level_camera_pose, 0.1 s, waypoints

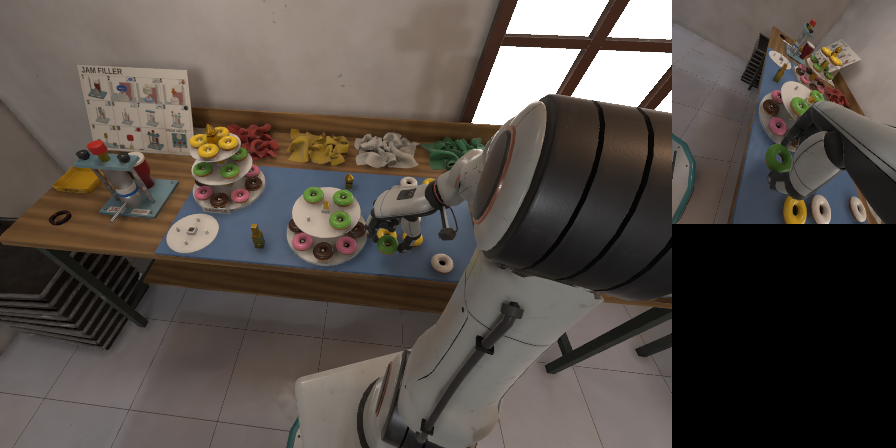R 137 631 473, 0 100 0, -90 0 44, 31, tips 22 30 176, 21 101 178, 9 62 98, -14 58 87, -31 57 79. Base. Camera 726, 0 76 65, 100 0 0
R534658368500600500410500544031t500500500i500500500m500500500r500500500l500500500 B500500500

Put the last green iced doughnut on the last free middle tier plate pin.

R531651369499600500408499540029t500502500i500498499m500500501r500500501l501499501 B500501500
